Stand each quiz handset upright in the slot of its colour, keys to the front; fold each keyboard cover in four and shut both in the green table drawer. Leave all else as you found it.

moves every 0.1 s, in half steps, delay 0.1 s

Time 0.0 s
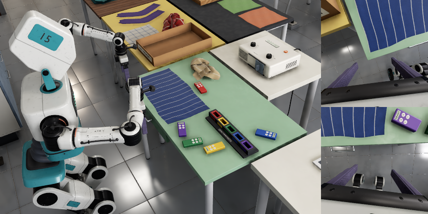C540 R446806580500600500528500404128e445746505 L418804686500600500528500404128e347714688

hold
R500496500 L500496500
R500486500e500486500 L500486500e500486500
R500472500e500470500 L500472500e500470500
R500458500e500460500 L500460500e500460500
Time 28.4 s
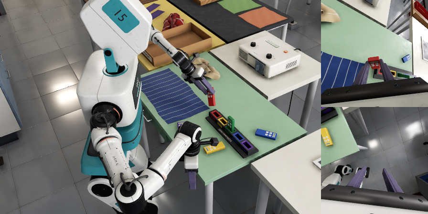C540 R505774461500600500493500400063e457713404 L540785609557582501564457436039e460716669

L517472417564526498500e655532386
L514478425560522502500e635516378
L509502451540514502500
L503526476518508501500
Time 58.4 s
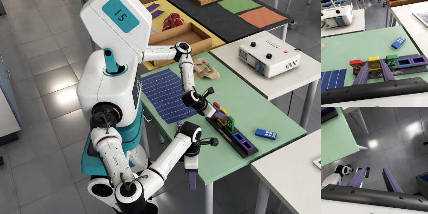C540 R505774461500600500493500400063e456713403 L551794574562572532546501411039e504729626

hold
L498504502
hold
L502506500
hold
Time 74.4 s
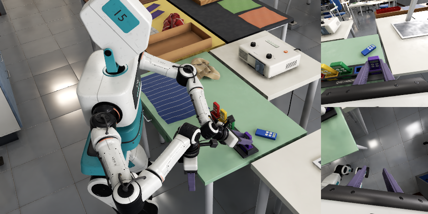C540 R504774460500600500493500400063e455713403 L573794531571562534544499410039e508730577

L500506504498498502500
L502508504
hold
L504506502
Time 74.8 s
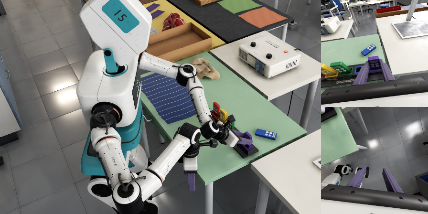C540 R504774460500600500493500400063e455713403 L574794531570563534545499411039e508730577

hold
L504506502
L504506500
L506506498
L504506498
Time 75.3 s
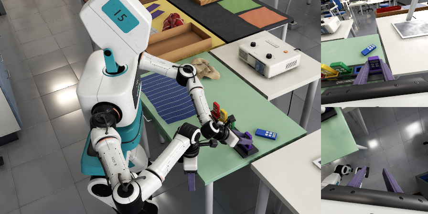C540 R504774460500600500494500400063e455713403 L574794531570563535545500411039e508730577

L504506496
L502506496
L500506496
L498506498
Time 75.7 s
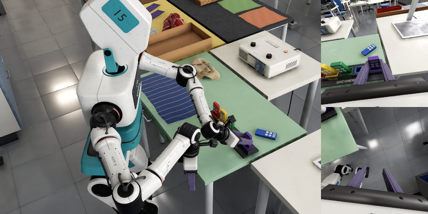C540 R504774460500600500494500400063e455713403 L574794531569563535545500411039e507730576

L498506500
L496506500
L496506502
L496506502498498502500
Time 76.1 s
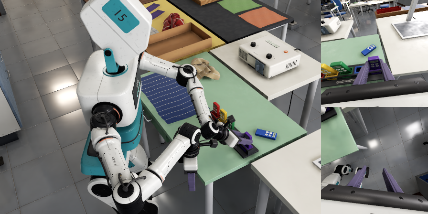C540 R504774460500600500493500400063e455713403 L573794531570562535545499411039e508730577

hold
L496508502
L494508500
hold
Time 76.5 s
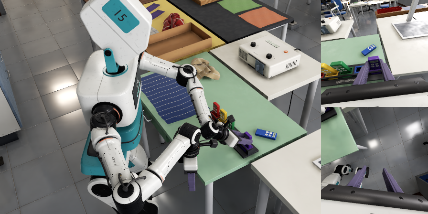C540 R504774460500600500493500400063e455713403 L573794531570562535545499411039e508730577

L492508502
hold
L492508504
hold
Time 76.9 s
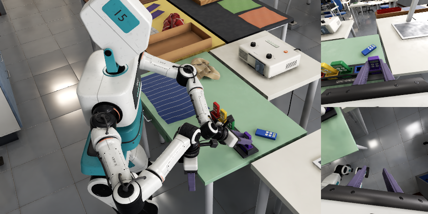C540 R504774460500600500493500400063e455713403 L573794531571562535545498411039e508730577

L492508506
hold
L492510506
L492510508
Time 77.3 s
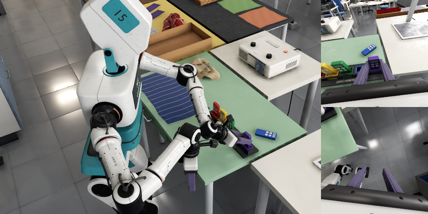C540 R504774460500600500493500400063e455713403 L573794531571562534545498411039e508730578

L495508510
L497510512
hold
L497508514
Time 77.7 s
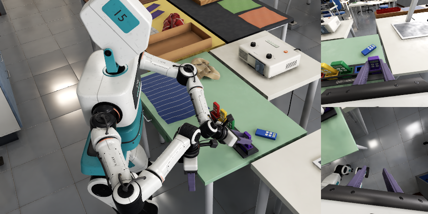C540 R504774459500600500493500400063e455713403 L573794531571562533544497410039e508730579

L501508516
L503510516
L505508514502498502500
L503508512502500500500
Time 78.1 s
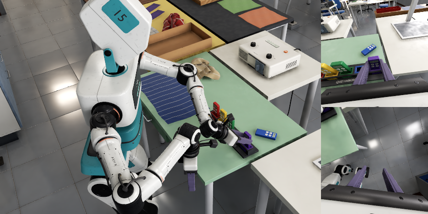C540 R504774459500600500493500400063e455713403 L573794532570563533544497410039e508730579

L502504508502500500500
L502502506502502500500
L502502504
L502502504
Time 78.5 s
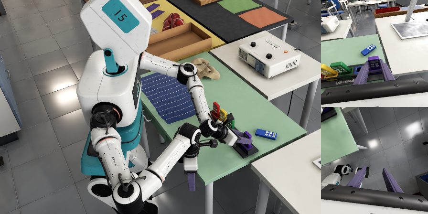C540 R504774460500600500494500400063e455713403 L573794532571563532543497410039e508730580

L502504502
hold
L502506504
L504506504
L506506502
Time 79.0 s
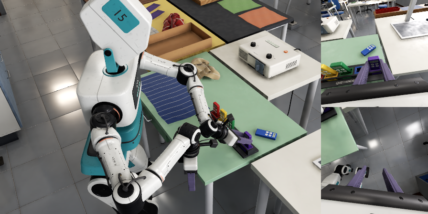C540 R504774460500600500494500400063e455712403 L573794532571562532543498410039e508730580

L506506500
L508506500
hold
L506506500
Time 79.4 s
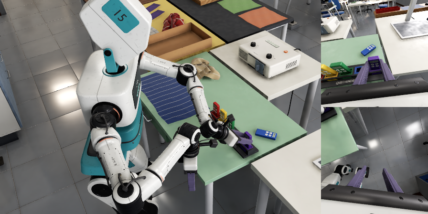C540 R504774460500600500494500400063e455713403 L574794531571563533543498410039e508730578

L508506498498502498500
hold
L506506496
L504506496498502498500
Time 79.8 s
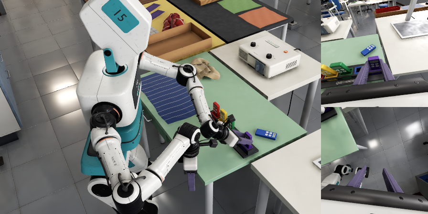C540 R504774460500600500494500400063e455713403 L574794531570563533544499410039e508730578

L500506498498500500500
L500506498500500502500
L500504498
L498502496500500502500
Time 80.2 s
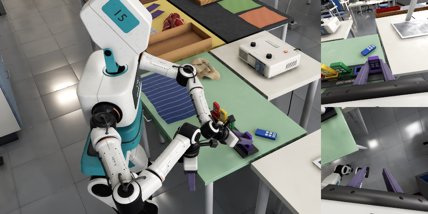C540 R504774460500600500493500400063e455713403 L574794531570563534544500410039e508730577

L498498494
L496498492
L494502494
L494504494
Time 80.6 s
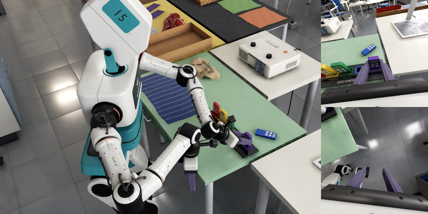C540 R504774460500600500493500400063e455713403 L573794531569563535544501410039e507730576

L496508494
L496508494
L494508494
hold
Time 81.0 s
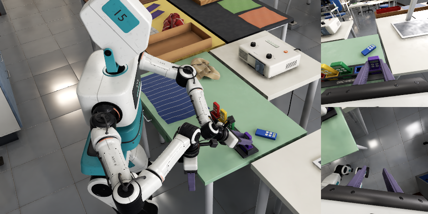C540 R504774460500600500494500400063e455712403 L573794531570562535544501410039e507731576

L492508492
L490508493
L488508495
L486508493
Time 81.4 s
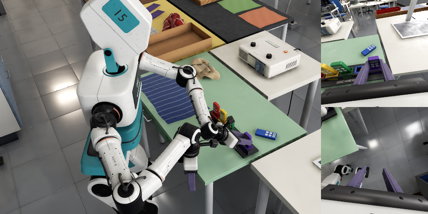C540 R504774460500600500494500400063e455713403 L573794531571561535544500410039e507731576

L488508495
L494508496498502506500
L496510496
L498510496498504504500
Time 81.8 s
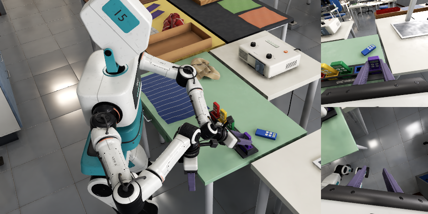C540 R504774460500600500493500400063e455713403 L573794531571561535544500410039e507731577

L498508496
L498508498
L498508498498500504500
L498508500
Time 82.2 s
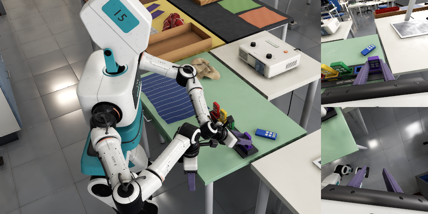C540 R504774460500600500493500400063e455713403 L573794531571562534543500410039e507731577

L498506500498498502500
L498506502
L498506502500498502500
L496508502
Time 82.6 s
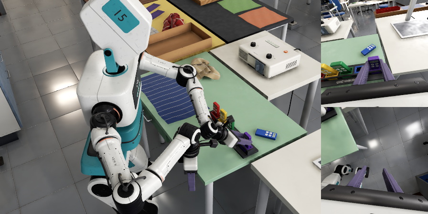C540 R504774460500600500493500400063e455713403 L573794531570562534544500410039e507731577

hold
L496506506
hold
L496508508
